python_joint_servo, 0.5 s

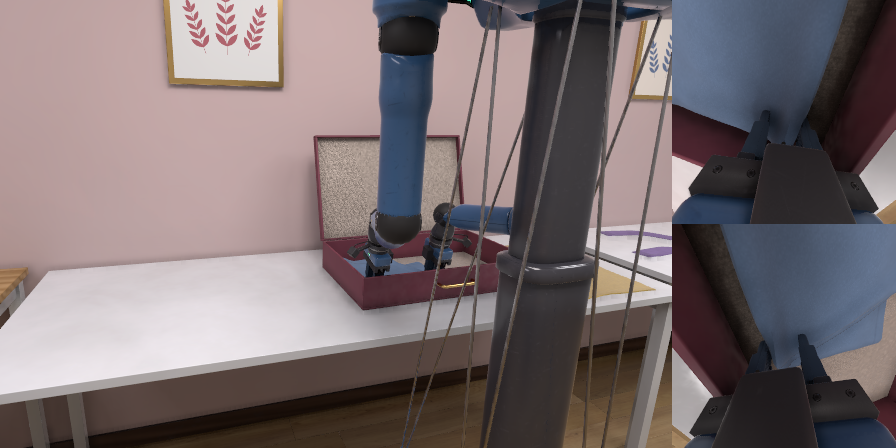R joints -23 -4 88 -6 -71 -66, 428 -91 49, 24 0 -97, 97 0 24, 40. L joints -19 -6 90 -5 -71 -70, 429 115 49, 24 0 -97, -97 0 -24, 40. Torso joints 817. Base. Camera -757 638 566, 92 -31 -25, -32 -95 2
right.servo_j([-0.401, -0.079, 1.543, -0.101, -1.244, -1.146])
right.gripper.move(0.040)
left.servo_j([-0.331, -0.104, 1.566, -0.085, -1.231, -1.219])
left.gripper.move(0.040)
torso.move(0.817)
base.move(0.000, 0.000, 0.000)

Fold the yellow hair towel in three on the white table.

right.servo_j([-0.403, -0.090, 1.606, -0.092, -1.311, -1.151])
right.gripper.move(0.043)
left.servo_j([-0.333, -0.115, 1.629, -0.079, -1.296, -1.223])
left.gripper.move(0.043)
